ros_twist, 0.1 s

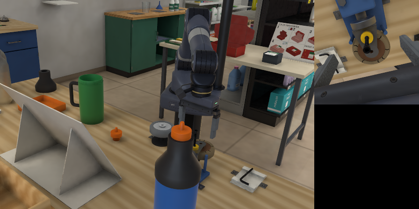R 657 157 967, 1 0 -100, -39 -92 0, 110. Base. Camera 1564 264 1438, -88 -24 -40, -28 96 5

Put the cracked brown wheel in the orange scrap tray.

twist: {linear: {x: -0.106, y: 0.038, z: -0.023}, angular: {x: -0.21, y: -0.52, z: 0.00}}
gripper: {position: 0.110}
cmd_vel: {linear: {x: 0.000, y: 0.000}, angular: {z: 0.00}}
